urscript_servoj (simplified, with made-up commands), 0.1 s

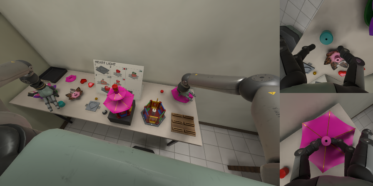R joints 86 21 -125 72 -51 -27 -96, 702 -247 823, 48 -29 -82, -50 -87 1, 20, tips 0 -20 144, 23 94 136, 0 18 145, -23 94 136. L joints 91 76 -124 49 -65 22 -75, 371 753 865, -2 -2 -100, 79 61 -3, 62, tips 0 41 145, 23 -103 129, 0 -39 147, -23 -103 129. Torso joints 780. Base. Head 13 53. Camera 127 19 1497, 58 13 -81, 22 -98 0
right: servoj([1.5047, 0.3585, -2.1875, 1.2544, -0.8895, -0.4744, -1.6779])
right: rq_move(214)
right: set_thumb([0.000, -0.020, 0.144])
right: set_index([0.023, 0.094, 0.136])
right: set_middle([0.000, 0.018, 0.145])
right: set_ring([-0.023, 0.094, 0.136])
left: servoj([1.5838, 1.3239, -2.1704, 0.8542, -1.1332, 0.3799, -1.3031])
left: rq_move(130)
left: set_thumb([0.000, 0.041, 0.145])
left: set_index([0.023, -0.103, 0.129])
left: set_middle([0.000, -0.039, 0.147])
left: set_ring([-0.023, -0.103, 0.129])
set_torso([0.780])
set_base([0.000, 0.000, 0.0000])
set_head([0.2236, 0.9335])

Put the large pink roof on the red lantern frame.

right: servoj([1.5343, 0.3736, -2.1707, 1.2904, -0.9276, -0.4723, -1.6570])
right: rq_move(244)
right: set_thumb([0.000, -0.001, 0.136])
right: set_index([0.023, 0.089, 0.140])
right: set_middle([0.000, -0.010, 0.132])
right: set_ring([-0.023, 0.088, 0.140])
left: servoj([1.5843, 1.3250, -2.1702, 0.8555, -1.1331, 0.3792, -1.3031])
left: set_thumb([0.000, 0.040, 0.145])
left: set_index([0.023, -0.103, 0.128])
left: set_ring([-0.023, -0.103, 0.128])
set_base([0.000, 0.000, -0.0001])
